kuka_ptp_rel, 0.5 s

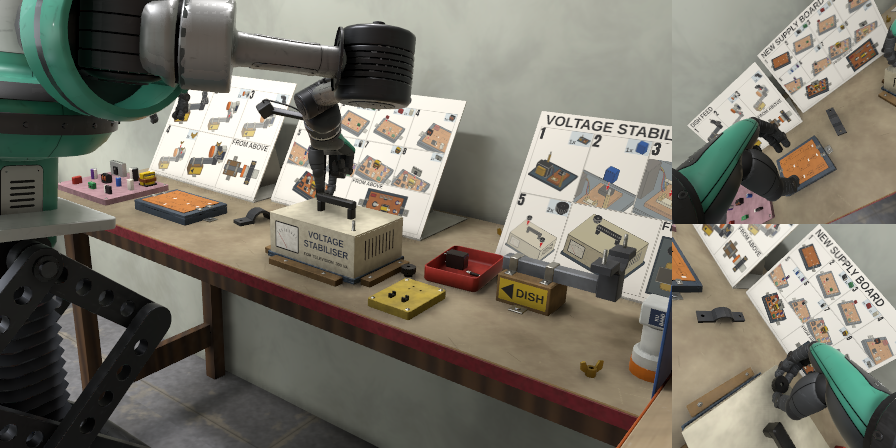R joints 90 44 -99 101 55 -47 45, 554 -87 828, -1 0 -100, 90 44 -1, 18, tips 14 29 124, 25 62 125, 6 62 125, -10 40 60, -21 40 54. L joints 83 81 -73 134 59 -71 57, 449 244 953, -1 0 -100, -100 1 1, 43, tips 15 -18 124, 24 -76 126, 6 -76 125, -10 -40 66, -22 -39 60. Torso joints 227. Base. Camera -419 -915 1192, 73 60 -32, 64 -77 1

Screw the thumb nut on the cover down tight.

R: PTP_REL {A1 -4.96, A2 -15.67, A3 6.18, A4 -6.97, A5 -10.15, A6 -41.18, A7 53.88}
R: GRIP(3.1)
R: SET_ring({ring_x 0.1, ring_y 0.8, ring_z -1.9})
R: SET_little({little_x -1.2, little_y 1.3, little_z -2.8})
L: PTP_REL {A1 0.14, A2 -0.02, A3 0.12, A4 -0.02, A5 0.18, A6 -0.13, A7 -0.08}
L: GRIP(42.8)
SET_torso({t1 -1.0})
